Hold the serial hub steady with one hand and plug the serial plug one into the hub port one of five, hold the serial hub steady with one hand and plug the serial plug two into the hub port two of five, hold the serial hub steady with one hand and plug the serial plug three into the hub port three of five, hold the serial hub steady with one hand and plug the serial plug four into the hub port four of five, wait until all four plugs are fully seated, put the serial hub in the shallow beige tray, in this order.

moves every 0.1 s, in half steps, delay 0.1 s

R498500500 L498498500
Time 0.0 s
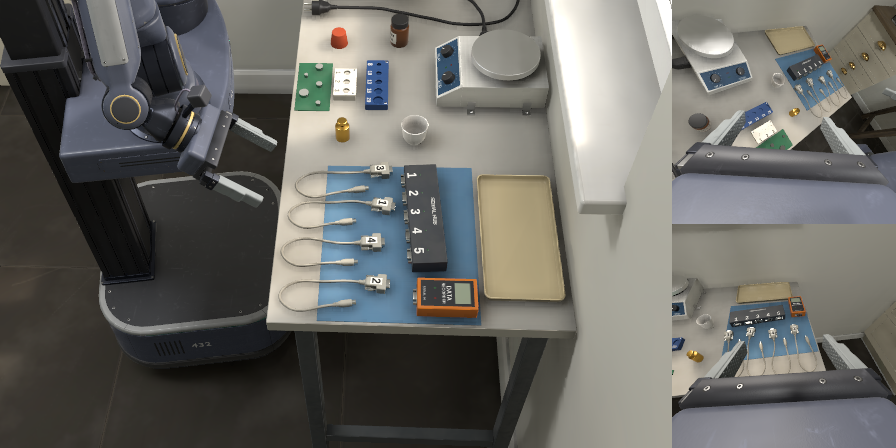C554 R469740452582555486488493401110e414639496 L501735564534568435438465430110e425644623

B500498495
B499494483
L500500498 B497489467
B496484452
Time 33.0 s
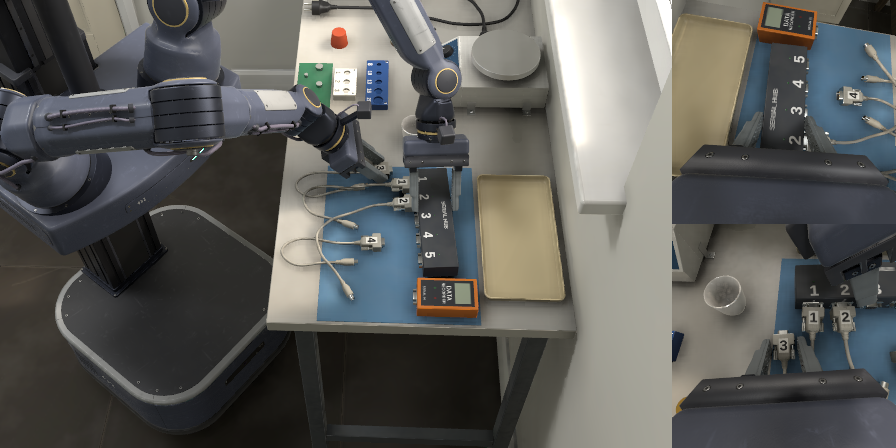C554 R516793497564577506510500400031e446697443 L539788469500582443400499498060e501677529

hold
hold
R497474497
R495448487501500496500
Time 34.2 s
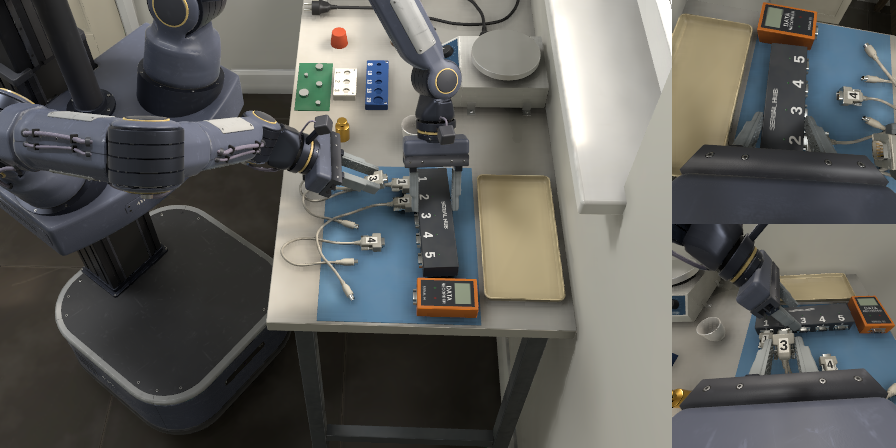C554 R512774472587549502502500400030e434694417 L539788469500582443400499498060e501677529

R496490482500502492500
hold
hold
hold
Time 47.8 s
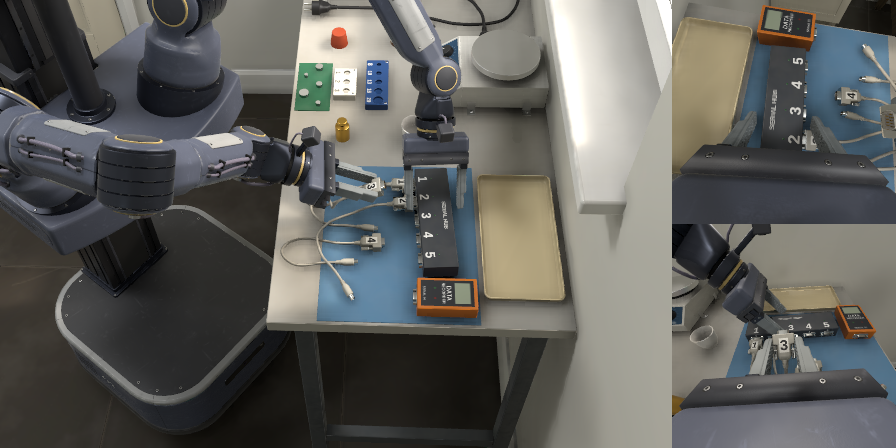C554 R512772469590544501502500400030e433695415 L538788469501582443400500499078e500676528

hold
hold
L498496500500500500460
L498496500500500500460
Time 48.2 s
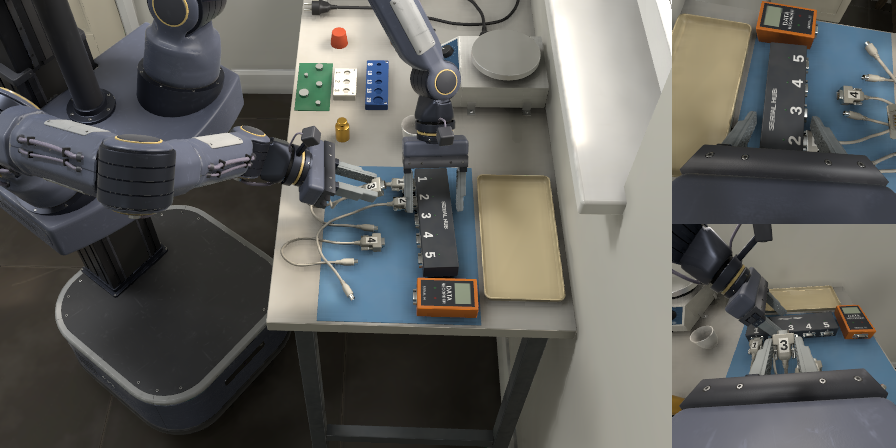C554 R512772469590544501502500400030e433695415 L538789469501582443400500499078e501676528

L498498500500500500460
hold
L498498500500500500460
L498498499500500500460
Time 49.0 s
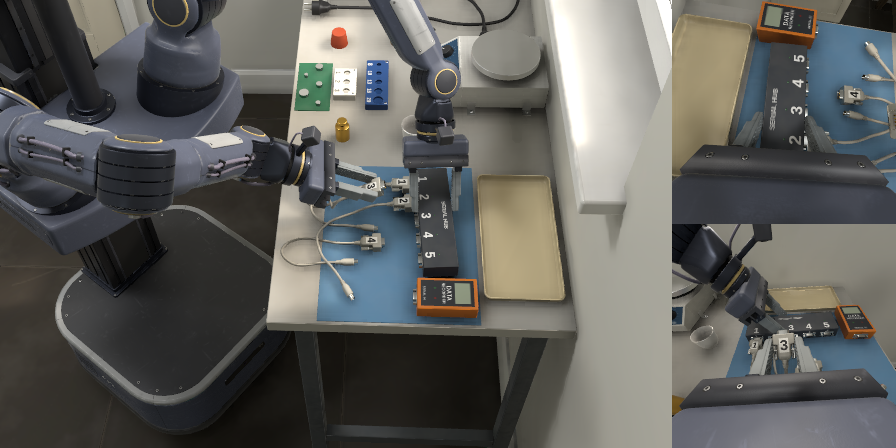C554 R512772469590544501502500400030e433695415 L539789469501582443400500498060e501676528

hold
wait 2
R503508497499500506500
R511516495500500516500
R519524491499500523500
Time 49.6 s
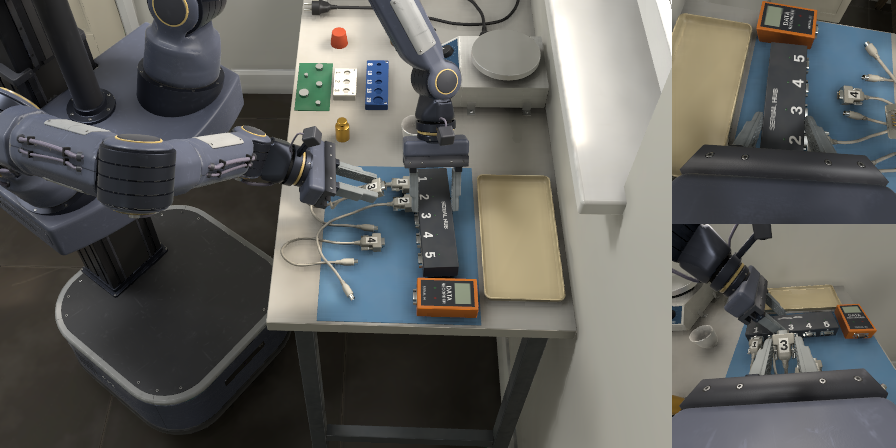C554 R513774469588547501502499400030e434694416 L539789469501582443400500498060e501676528

R522530489501500529500
R524532488499500531500
R524530490499500531500
R519528493501500529500
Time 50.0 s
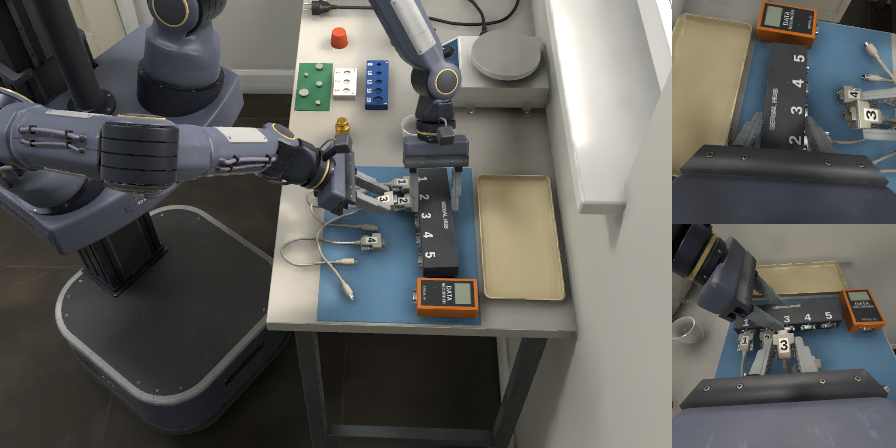C554 R518781466576565501502499400030e436688424 L539789469501582443400500498060e501676528

R515526494500500525500
R511524495499500515500
R510526498500502508500
R507528496
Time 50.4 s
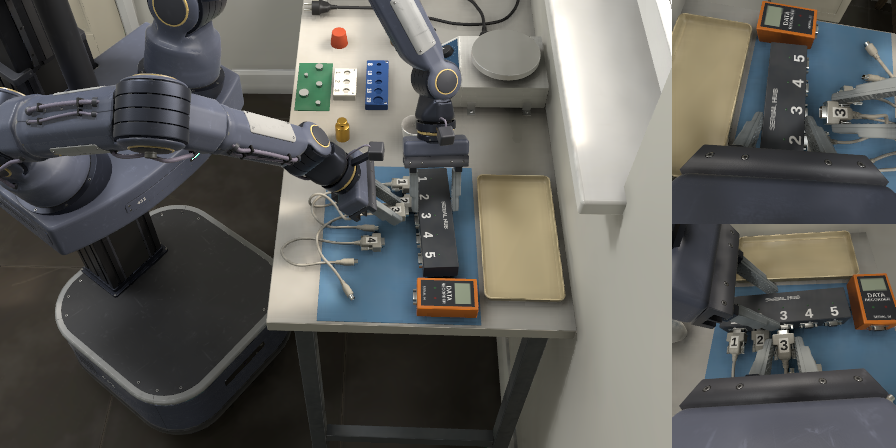C554 R522787465565576501502500400030e439687433 L539789469501582443400500498060e501676528

R506526499500500500500
R500516498
hold
hold
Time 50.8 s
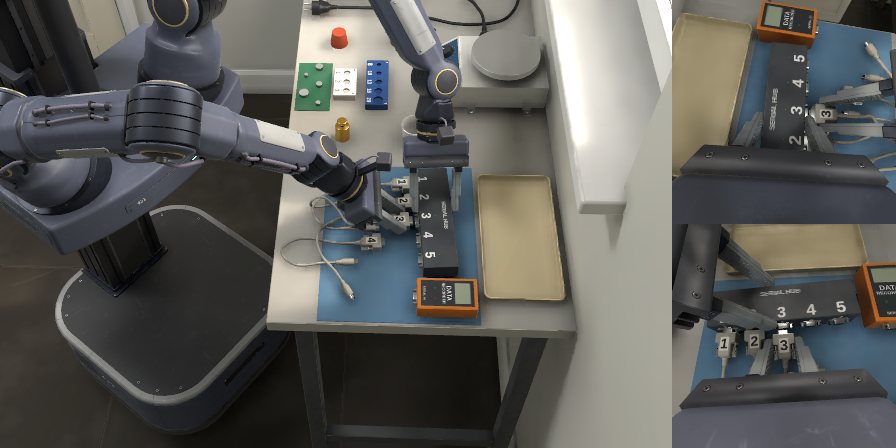C554 R523792465564577501502500400030e441690433 L539789469501582443400500498060e501676528

R498498500
hold
R500500500
R504500501
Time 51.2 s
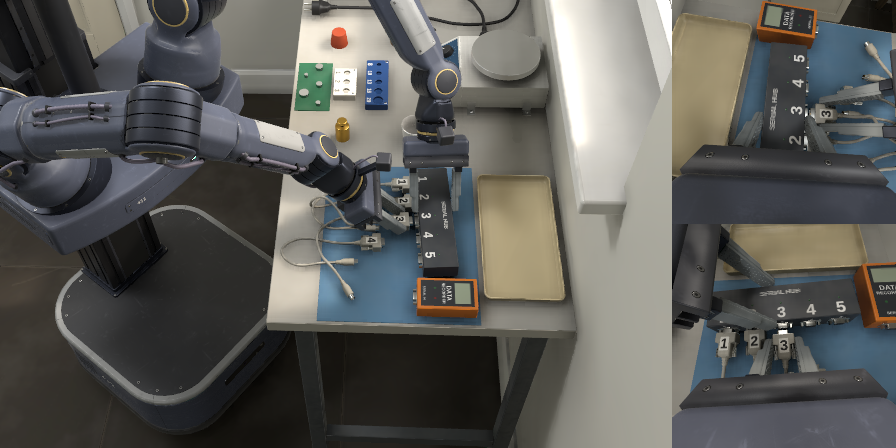C554 R524792465564577501502500400030e441690433 L539789469501582443400500498060e501676528

R506498501
R508496500 L496498499
R515498501 L492498500
R519498502 L487498499499502504500
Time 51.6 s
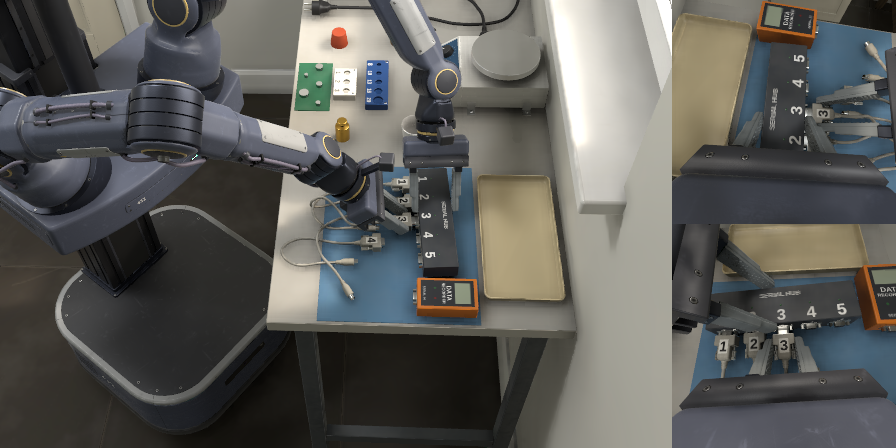C554 R525792465564577501501500400030e442690435 L539789469501582443400500498060e501676529

R521498501 L481498498500506508500
R521498501e508508515 L477498497
R518498500
L475500498500506508500
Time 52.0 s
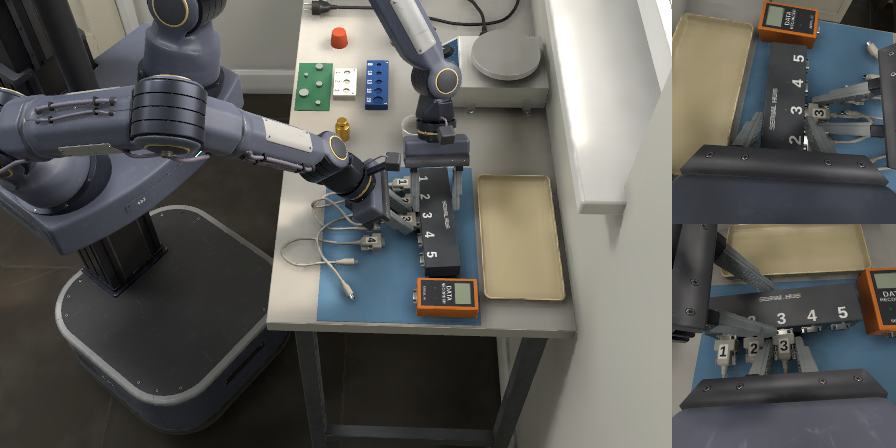C554 R527792465563578501501500400031e442690437 L539789469502582443400501498060e500676528

hold
R512496499 L477500497
R506496501 L483500498499504506500
R500496500 L489500497499502502500
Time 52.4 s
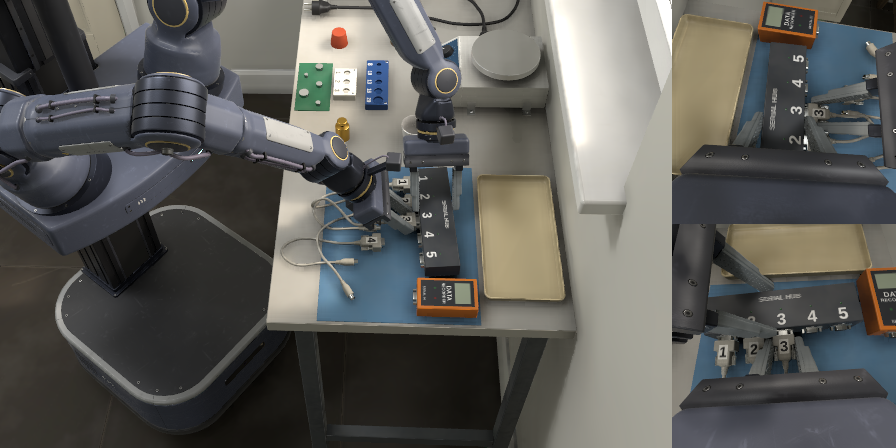C554 R527792465563578501502500400030e442690437 L539788469501582443400500498060e500676528

R492496500 L491500498
R487496499 L495500497500500500500
R489496498
hold
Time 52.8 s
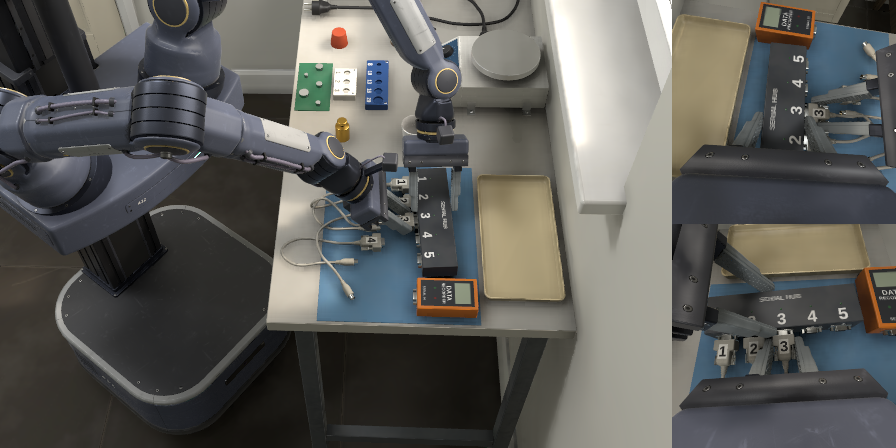C554 R526792465564577501501500400030e442691435 L538789469500582443400499499060e500676528

L502500501
hold
R494496501500500500514
hold
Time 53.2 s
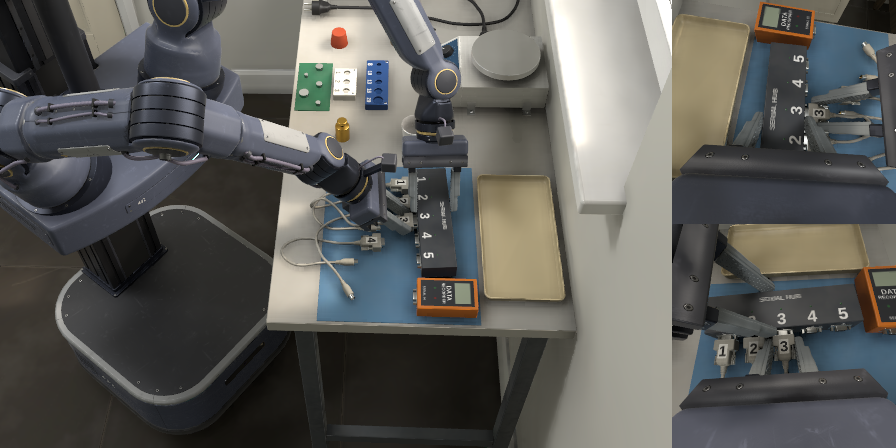C554 R526792465564577501501500400030e442691435 L538789469500582443400499499060e500676528

R494492499
R492476500
R489460505502498500490
R474456496
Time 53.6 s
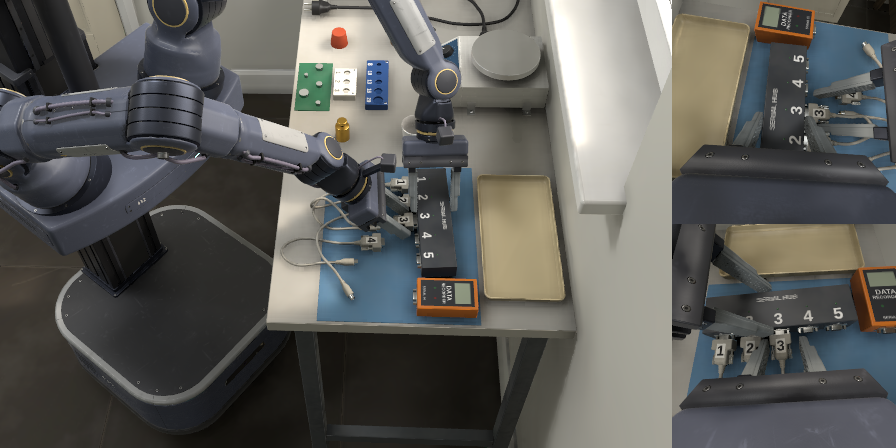C554 R525789464564577500501499400044e440687435 L538789469500582443400499499060e500676528

R460464479500500500494
R446486464
R441508459
R453522468
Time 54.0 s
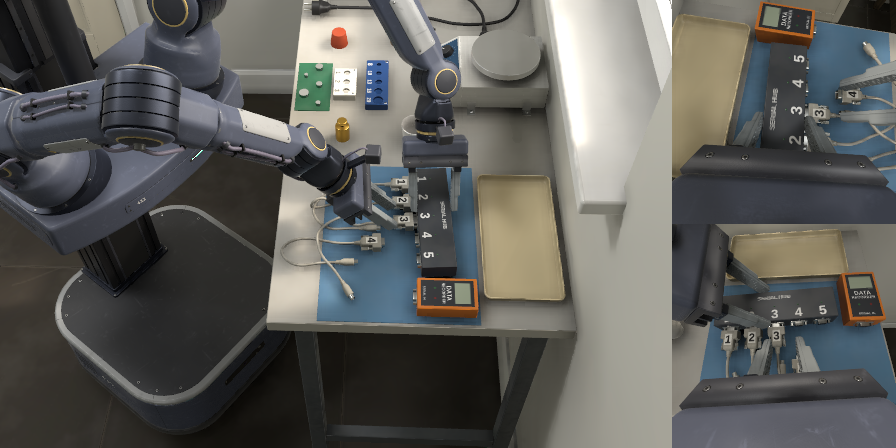C554 R516784459564577500501499400033e433682427 L538789469500582443400499499060e501676528

R473524482
R488514493
hold
hold
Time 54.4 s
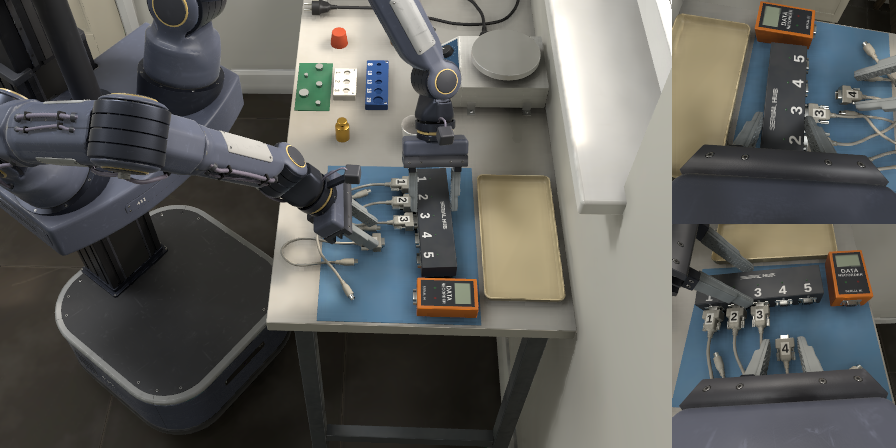C554 R511788456564577500501500400038e432684422 L538789469500582443400499499060e501676528

hold
R498500499
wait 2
R498498500
R498500500
R498510499
R497522497
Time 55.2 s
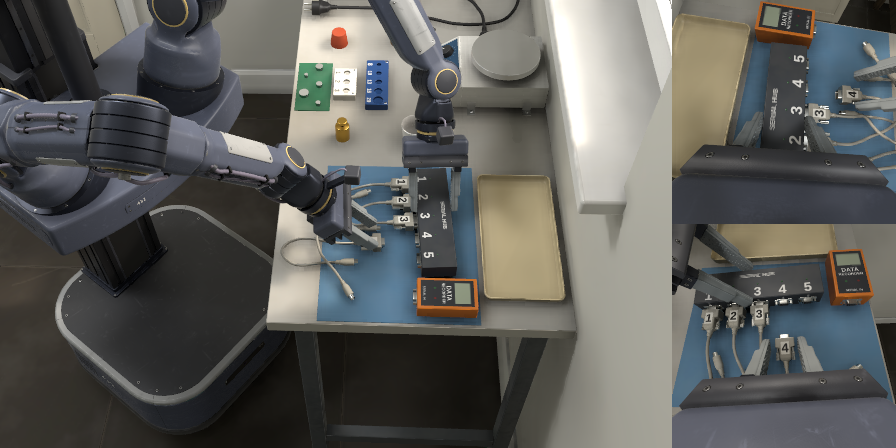C554 R511789456564577500501500400038e433685422 L538789469500582443400499499060e501676528

R498524499
R499520502
hold
R498508507502498500464
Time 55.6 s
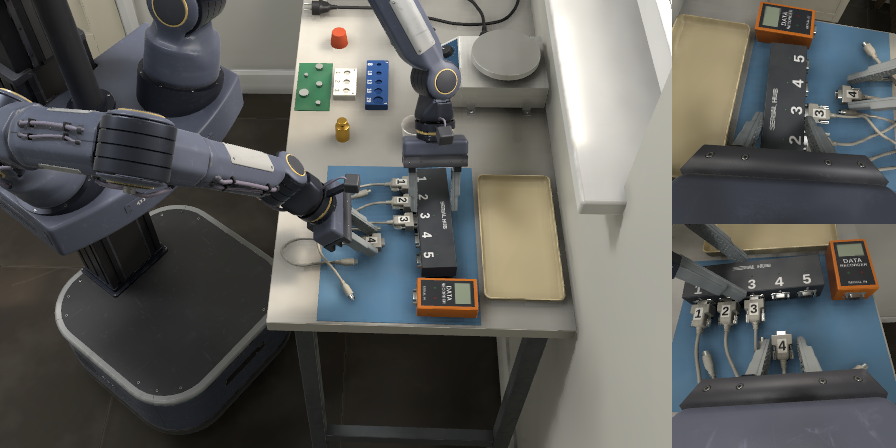C554 R510793455564577500501500400038e434689420 L538789469500582443400499499060e501676528

hold
R498498500
hold
hold
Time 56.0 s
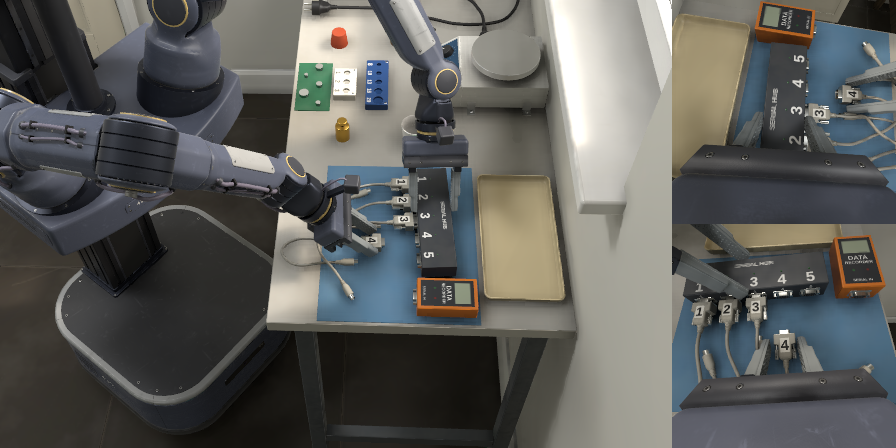C554 R511793456564577501502500400031e434690420 L538789469500582443400499499060e501676528

hold
hold
hold
R498474500
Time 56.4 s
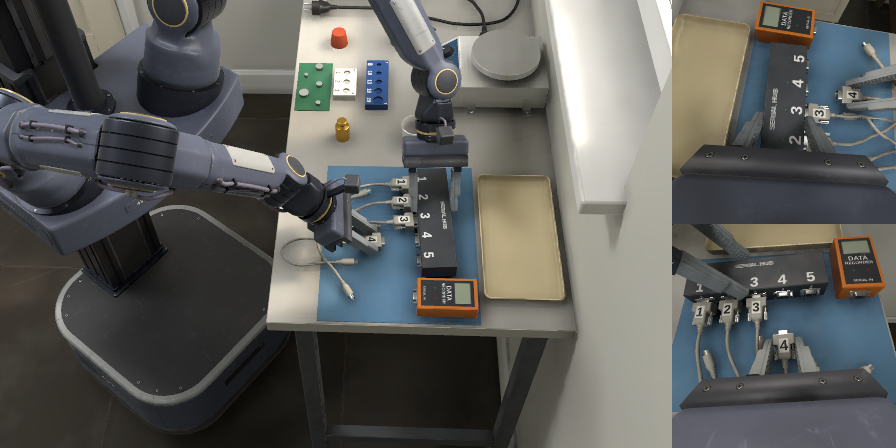C554 R511793456564577501502500400030e434690420 L538789469500582443400499499060e501676528

R497448503500500498500
R498442507499500488500
R498450509498500476500
R500454508501502469500
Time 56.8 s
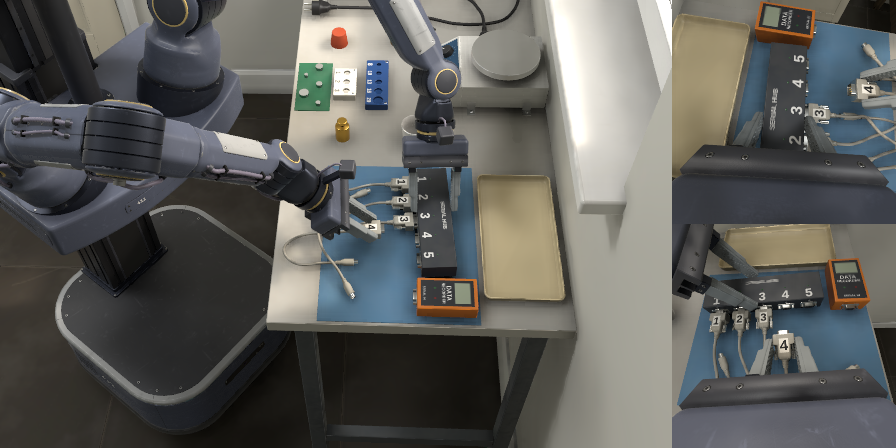C554 R511783457571571500501499400030e430686417 L538789469500582443400499499060e501676528

R501458512502500465500
R501460514500500465500
R499464513500500467500
R498474511500500475500e500528484
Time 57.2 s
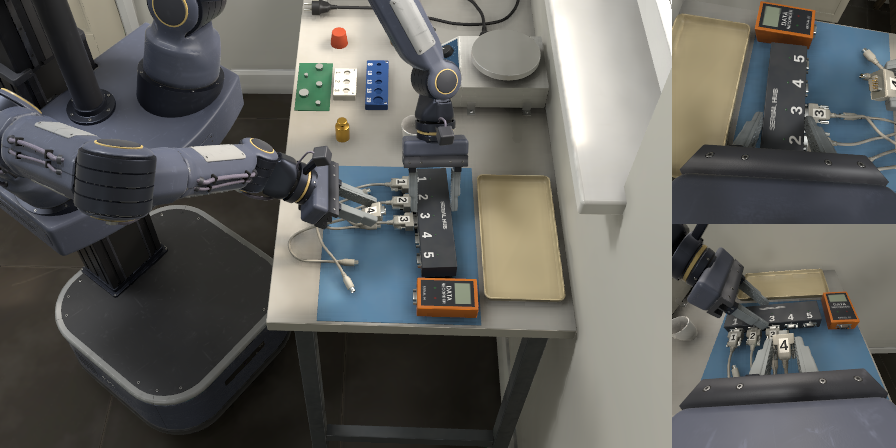C554 R511774460586551501501500400030e428694409 L538789469500582443400499499060e501676528

R498482507500500484500e503518495
R497490505500500492500
hold
hold
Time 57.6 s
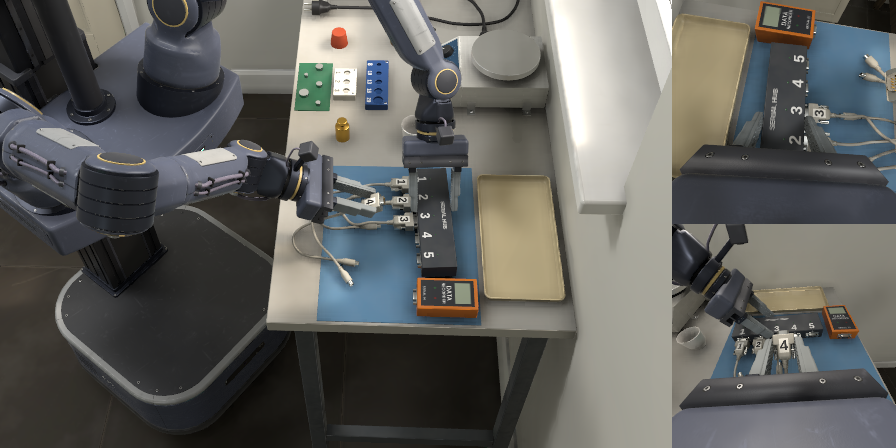C554 R511772461590544501501500400030e428696408 L538789469500582443400499499060e501676528

hold
R507508494499500506500
R514518490500500516500
R518526489500500525500
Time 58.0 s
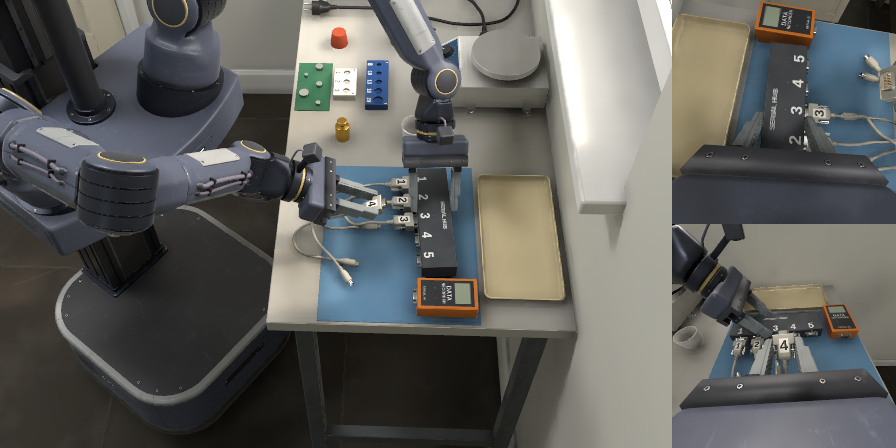C554 R513774459587549500501500400030e429695409 L538789469500582443400499499060e501676528

R521530487501500529500
R523532486499500531500
R523530486499500531500
R520528489501500529500
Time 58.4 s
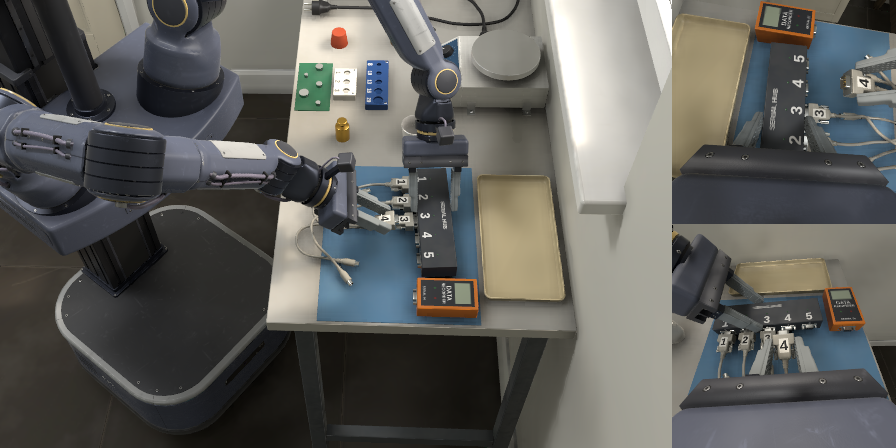C554 R518781456574568500501499400030e432687419 L538789469500582443400499499060e500676528

R514526490500500525500 L500498500500498498500
R515524492500500516500
R511524495
R507528496
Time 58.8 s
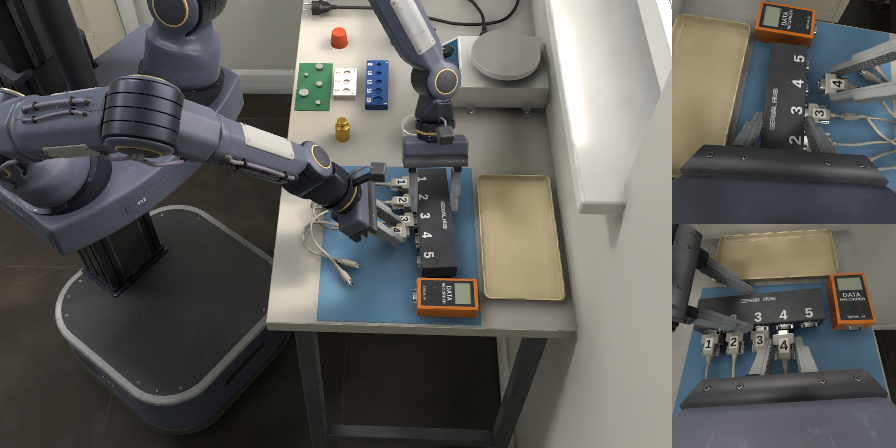C554 R522787455565576501501500400030e437685430 L538789469500582443400499499060e500676528

R504526499
R500516500
hold
hold
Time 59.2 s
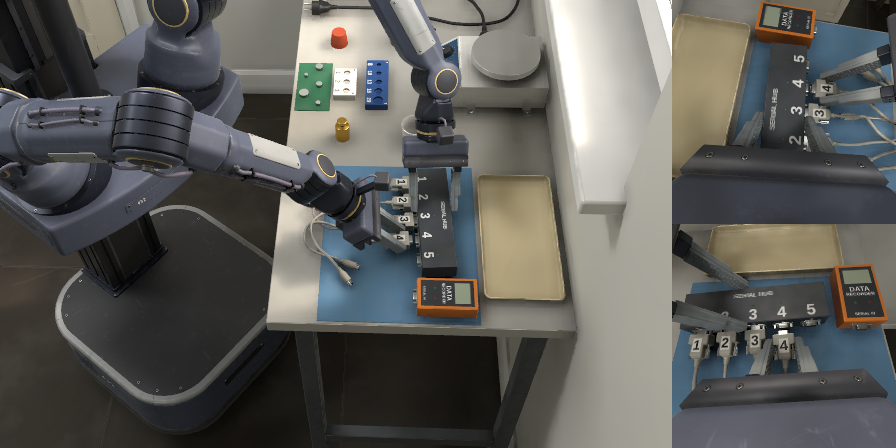C554 R523791455565576501501500400030e438689429 L538789469500582443400499499060e500676528

hold
R502500500
R506500499
R506500501
R506498501
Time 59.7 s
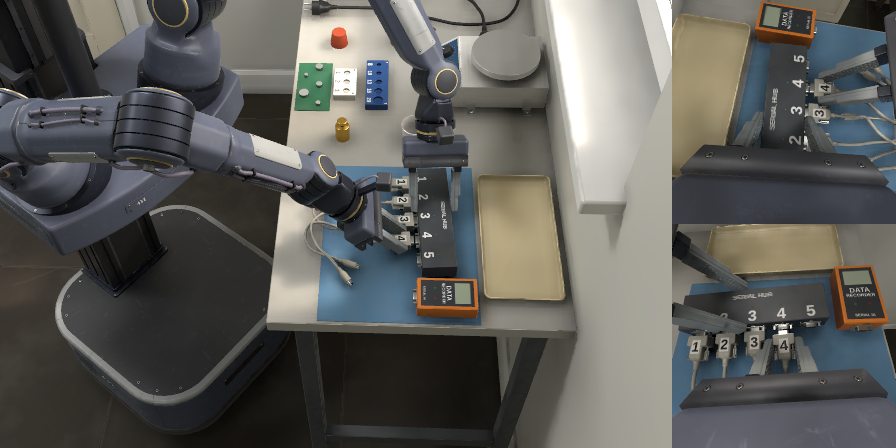C554 R524792455565576501501500400030e439689430 L538789469500582443400499499060e500676528

R512498499 L496498499500502500500
R516498500500500500500e511498530 L489498498500506502500
R518498500e511500530 L483498498499510504500
R518498500 L477500499499512506500
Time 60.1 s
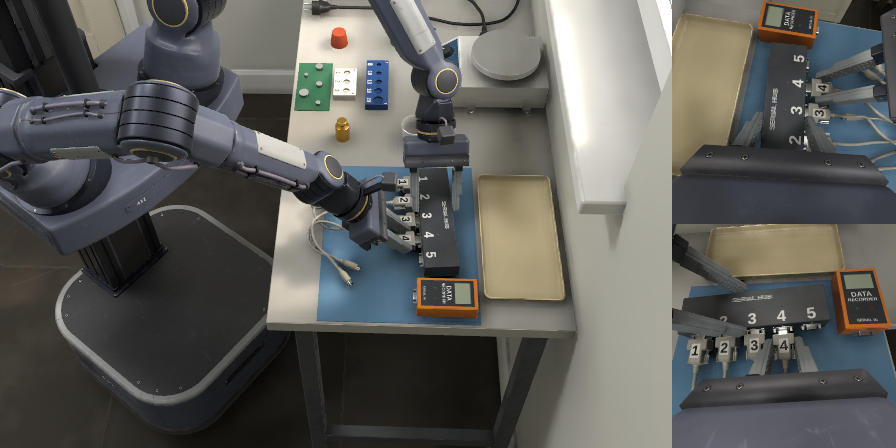C554 R526791455564577501501500400030e440688435 L539789469501582443400500499060e501676528

R516498498 L477500497
hold
L477500497
R510496498
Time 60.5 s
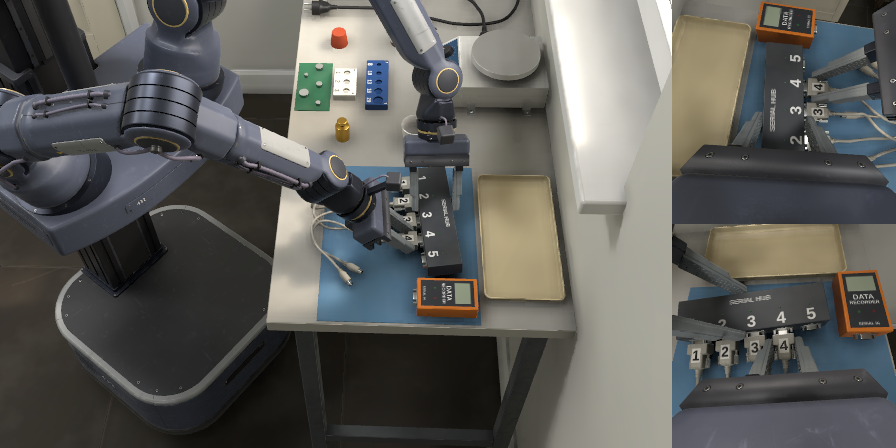C554 R527792455563577501501500400030e440688435 L539789469500582443400500500061e501676528

R503498497 L483500498499504504500
R498498499 L489500498500500502500
R489498497 L493500498500498500500
R485498495 L495500497500500500500
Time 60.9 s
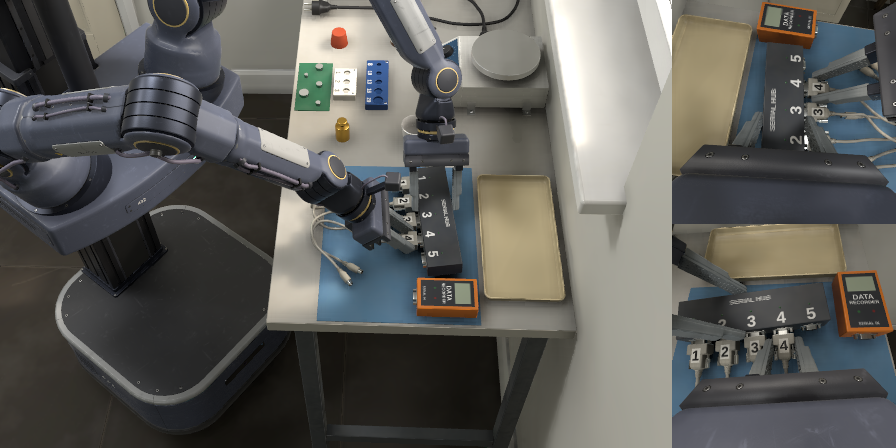C554 R526792455564577501501500400030e440689433 L539788469501582443400500498060e500676529

R489498497 L497500497
hold
hold
R485498499
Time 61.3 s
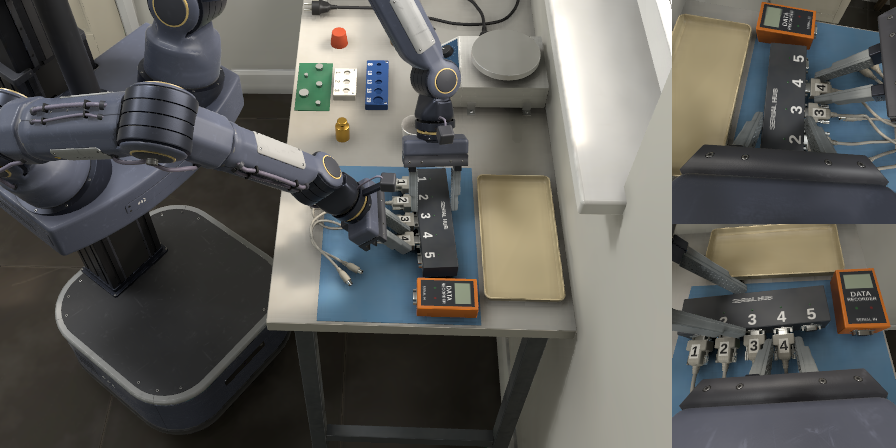C554 R525792455565576501501500400030e439689431 L538788469500582443400500499060e500676529

R480498501
hold
R492498500
hold
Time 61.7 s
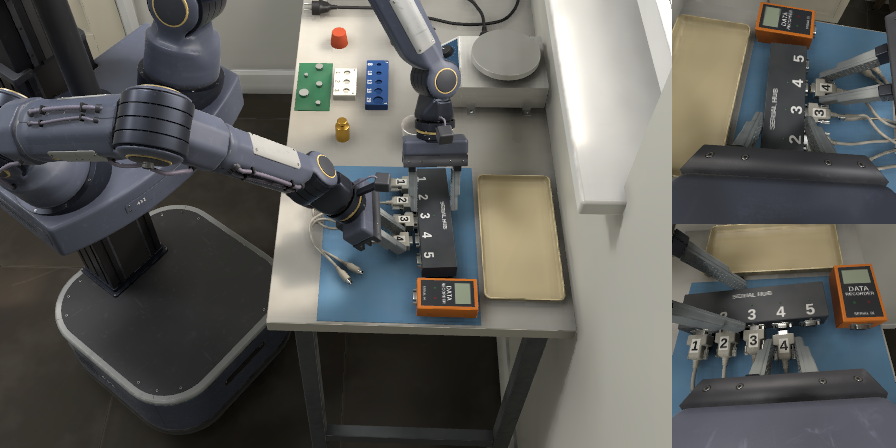C554 R523791455565576500501500400030e438688430 L538788469500582443400499499060e500676528

hold
R502498501
R506498501
R508498500
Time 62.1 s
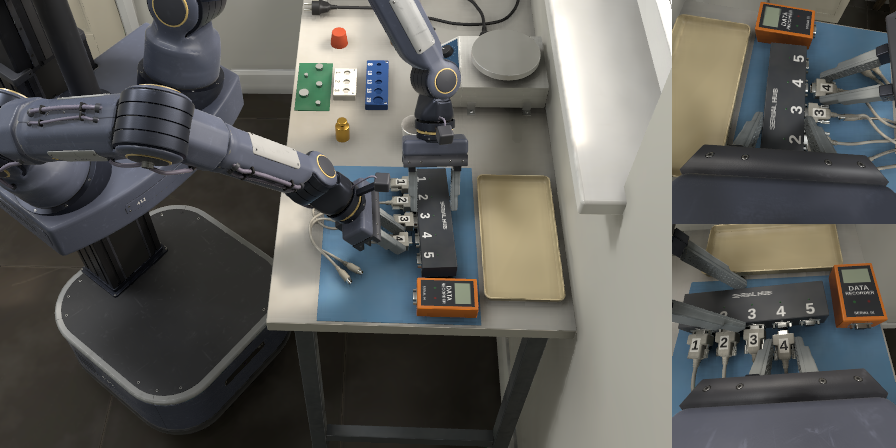C554 R523791455565576500501500400030e439688430 L538788469500582443400500499060e500676528

R508500500
R512498499 L496500499500502500500
R516498500 L489500498500506502500
R521498501 L481500498501510506500
